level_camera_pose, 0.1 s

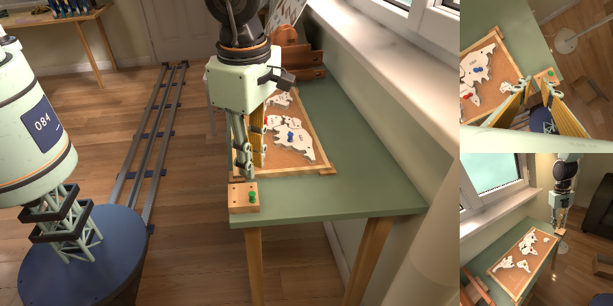R 7 412 480, 0 100 2, -57 2 -82, 28. Camera 504, -6 62 78, 100 10 0
R502603370500600502443502418028

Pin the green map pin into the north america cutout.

R501604360500600500443500418028
